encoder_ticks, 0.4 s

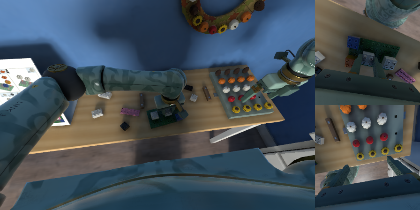R joints 22 103 -28 124 114 -81 52, 354 -446 139, 0 0 -100, 0 -100 0, 110. L joints 84 -2 -98 92 102 -100 -45, 384 -86 46, 0 -1 -100, -14 99 -1, 31. Torso joints 255. Base. Camera 166 -9 530, 47 -6 -88, -13 -99 0
2296,3221,1724,3454,3346,1129,2640,110,2999,2028,936,3095,3214,911,1535,31,255,0,0,2048

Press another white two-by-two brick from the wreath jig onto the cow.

2297,3222,1723,3456,3346,1130,2640,110,2996,2028,935,3094,3210,913,1534,46,255,0,0,2048
